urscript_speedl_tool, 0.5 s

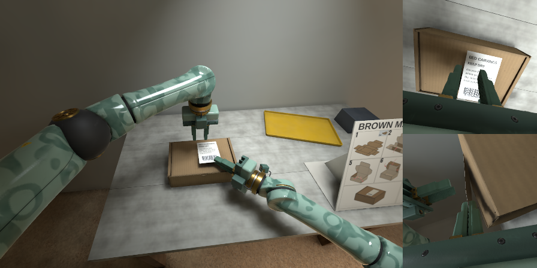R 58 455 315, -77 11 62, 3 99 -14, 0. L -5 417 394, -1 100 -1, 99 1 10, 29. Base. Head -6 46. Camera 559, 0 72 70, 100 0 0

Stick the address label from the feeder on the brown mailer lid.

speedl(in_tool([0.001, 0.009, 0.000, 0.01, -0.01, 0.00]), a=5) # right
rq_move(255) # right
speedl(in_tool([-0.002, 0.043, 0.095, 0.00, 0.00, 0.00]), a=5) # left
rq_move(188) # left
set_base([0.000, 0.000, 0.000])
set_head([0.00, 0.00])
